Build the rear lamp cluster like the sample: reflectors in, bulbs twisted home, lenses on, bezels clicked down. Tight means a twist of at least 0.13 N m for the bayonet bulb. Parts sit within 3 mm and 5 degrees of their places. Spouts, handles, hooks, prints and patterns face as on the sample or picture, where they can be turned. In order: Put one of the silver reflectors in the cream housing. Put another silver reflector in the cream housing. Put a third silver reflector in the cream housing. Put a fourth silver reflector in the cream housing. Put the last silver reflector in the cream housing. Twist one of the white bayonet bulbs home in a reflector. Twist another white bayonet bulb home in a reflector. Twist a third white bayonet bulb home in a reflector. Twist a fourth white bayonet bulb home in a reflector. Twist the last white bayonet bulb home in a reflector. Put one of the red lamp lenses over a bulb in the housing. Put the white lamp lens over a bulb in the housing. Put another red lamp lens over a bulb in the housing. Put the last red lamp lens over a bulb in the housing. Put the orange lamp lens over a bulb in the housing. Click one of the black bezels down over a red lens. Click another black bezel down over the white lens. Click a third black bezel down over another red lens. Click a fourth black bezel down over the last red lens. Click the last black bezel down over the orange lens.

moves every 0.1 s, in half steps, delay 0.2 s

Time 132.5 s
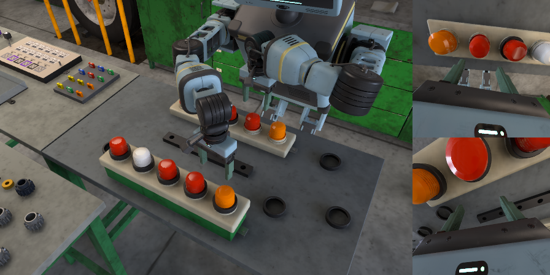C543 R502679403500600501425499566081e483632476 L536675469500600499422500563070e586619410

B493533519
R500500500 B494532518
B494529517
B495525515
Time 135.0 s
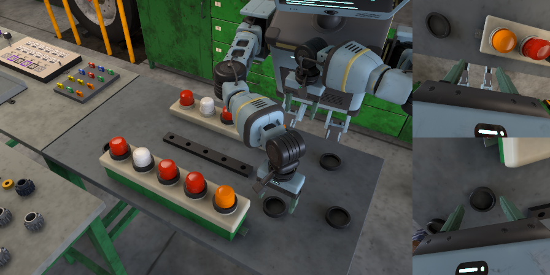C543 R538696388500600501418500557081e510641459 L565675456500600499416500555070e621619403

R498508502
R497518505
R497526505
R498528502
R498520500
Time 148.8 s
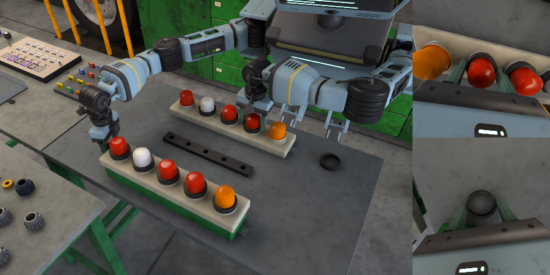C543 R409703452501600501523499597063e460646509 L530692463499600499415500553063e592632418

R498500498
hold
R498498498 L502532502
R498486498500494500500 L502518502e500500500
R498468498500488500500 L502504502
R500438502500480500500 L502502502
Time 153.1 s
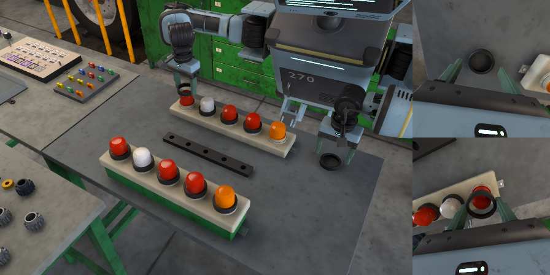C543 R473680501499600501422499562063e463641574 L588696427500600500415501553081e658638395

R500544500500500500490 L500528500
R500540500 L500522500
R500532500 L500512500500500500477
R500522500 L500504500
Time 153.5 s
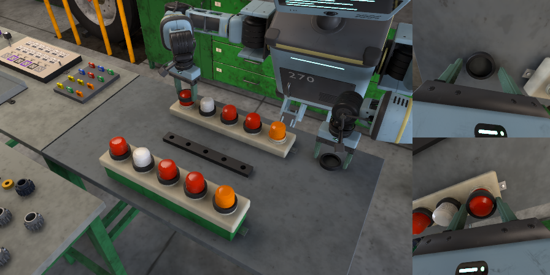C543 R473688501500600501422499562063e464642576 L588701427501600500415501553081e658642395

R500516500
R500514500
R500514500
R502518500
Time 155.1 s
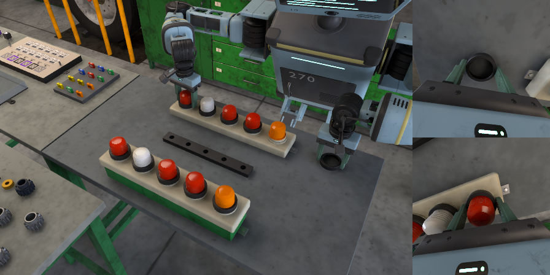C543 R473693501499600500422499562063e464642577 L588702427500600499415501553063e657642395

hold
hold
R502518502 L496486501
R502504502 L494466501
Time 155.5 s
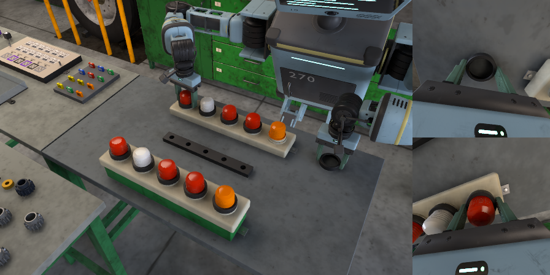C543 R473693501499600500422499562063e464642577 L588702427500600499415501553063e657642395

R502500502 L485442508
R502500502502498498510 L472426518500498500500e466452501
R502500502502498498507 L454424529
L438432535
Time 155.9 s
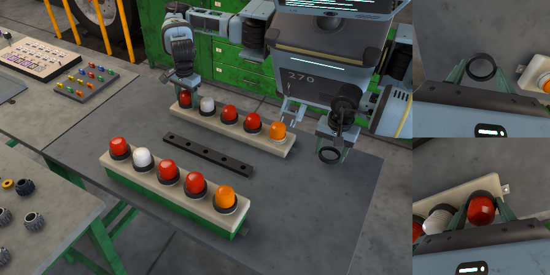C543 R473693501499600501422499562068e464642577 L584690429500600500415500552063e653635395

R500498498 L429444542
R500492498 L422454547
R500480500 L418466550
R502466502 L416476552e405472531
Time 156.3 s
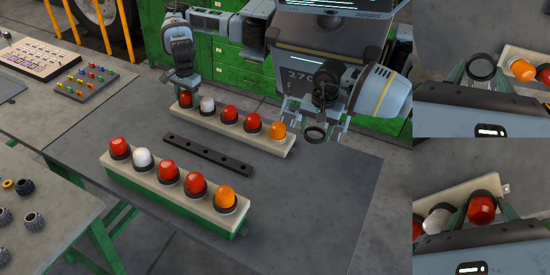C543 R473692501500600501421499562070e464642577 L569677438500600500415501552063e634627397

R508444501 L416490550
R512428502 L424502545
R514438502 L452516531
R514460500 L478524513
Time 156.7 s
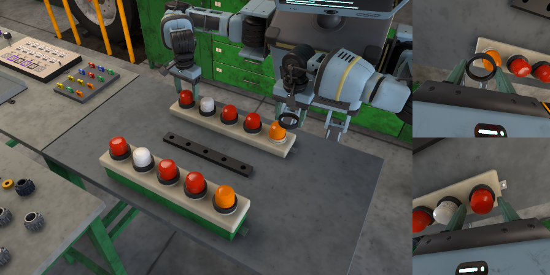C543 R474681501500600501421499562070e464641575 L551674449501600500415501552063e614623404

R510480501 L494518503
L500508500
hold
hold
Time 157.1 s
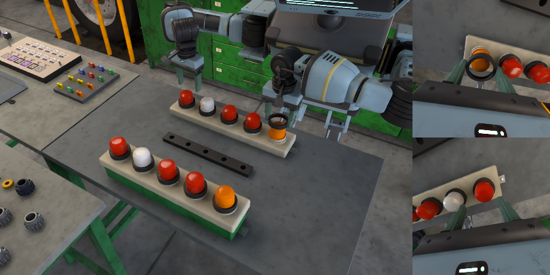C543 R477675502500600501421499562070e463640574 L548677450500600500415500552063e611625405

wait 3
L502500500
L504500501
hold
hold
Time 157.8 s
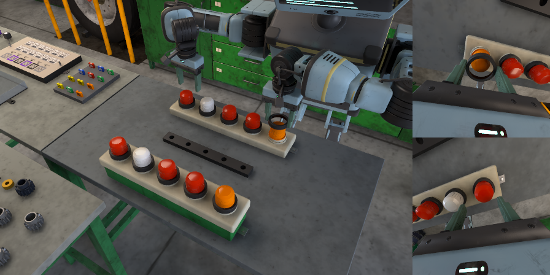C543 R476676502500600501421499562070e463640574 L548678450500600500415500552063e611625405

hold
L500510500
L502522500
L502538500
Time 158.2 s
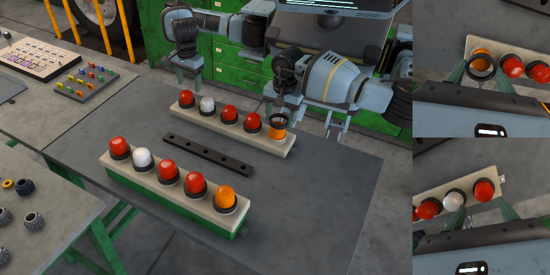C543 R476676502500600501421499562070e463640574 L549678451500600500415500552063e611625405

L500546500500500500490
L500544500
L500534502
L500522502
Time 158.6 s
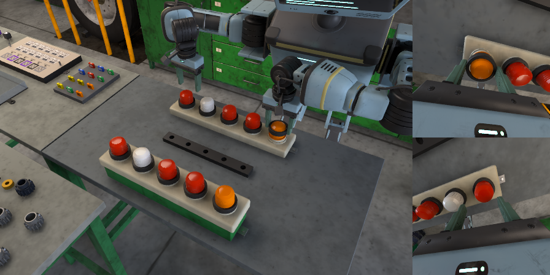C543 R476676502500600501421499562070e463640574 L549687450500600500415500552063e611630404

L500516500
L500512500
L500514500
L500516500e498504500
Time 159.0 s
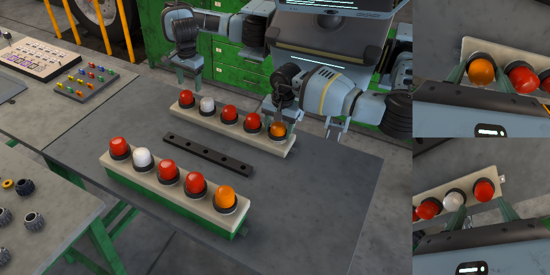C543 R476676502500600501421499562070e463640574 L549691451500600499415500552063e610633404

L500520500e498506500
L500526500e498508500
L502534502
R498502498
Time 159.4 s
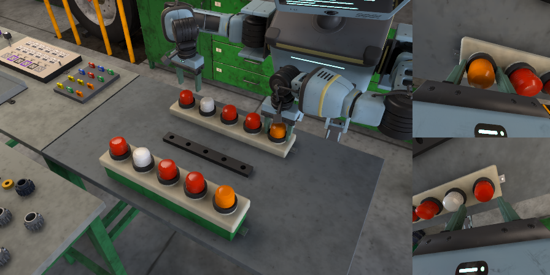C543 R477675502500600501421499562070e463640574 L549692450500600500415500552063e610633404

L502536502
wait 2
L502520502
L502506502
L502502502
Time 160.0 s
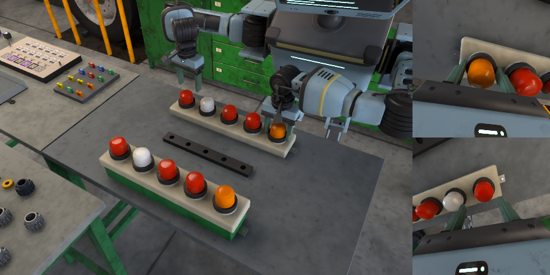C543 R476676502500600501421499562070e463640574 L549692450500600499415500552063e610632404

L502502502502500500510
L500502502502500500507
hold
hold
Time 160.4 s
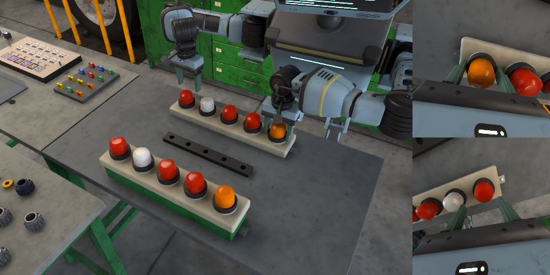C543 R476675502500600501421499562070e463640574 L549693451500600500415500552072e610633404

hold
L500496500
L500492498
L502480498
L502462498500500500520
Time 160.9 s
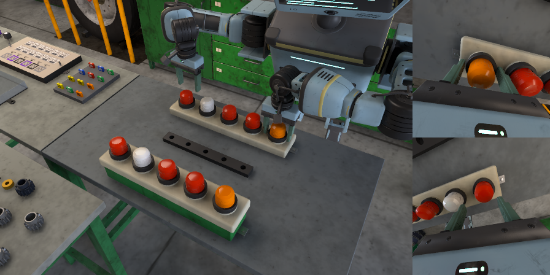C543 R476675501500600501421499562070e463640574 L549692451500600500415500552070e610632404

L505436489
L511416478
L519412465500498500500
L524420456e543456492
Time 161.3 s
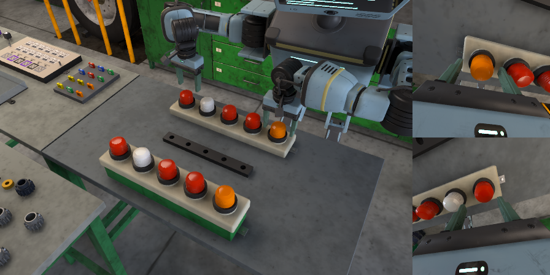C543 R476676502500600501421499562070e463640574 L550681449500600500415500552090e614626404

L522442458e539468492
L516466469
L508486485
hold
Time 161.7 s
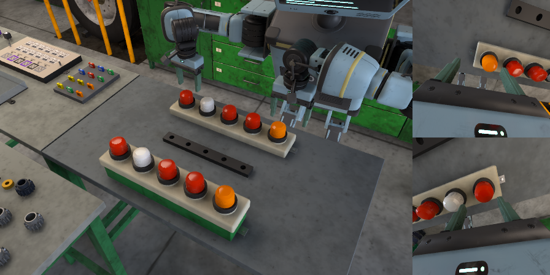C543 R476676501500600501421499562070e463640574 L555666440500600500414499552090e622620402

hold
hold
hold
hold
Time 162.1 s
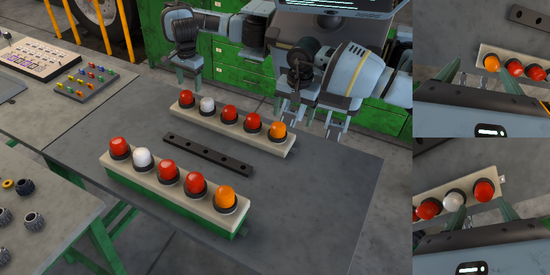C543 R476676502500600501421499562070e463640574 L555665439500600500414500552090e622619402

hold
hold
hold
hold
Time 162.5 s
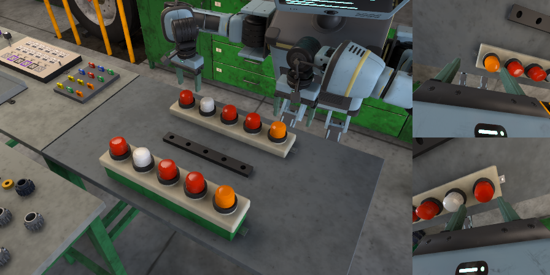C543 R476676501500600501421499562070e463640574 L555665439500600500414500552090e622619402

hold
hold
hold
hold
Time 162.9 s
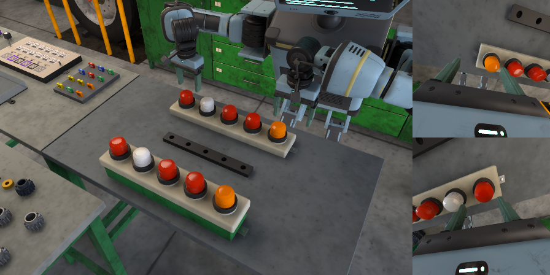C543 R476676501500600501421499562070e463640574 L555665439500600500414500552090e622619402

done
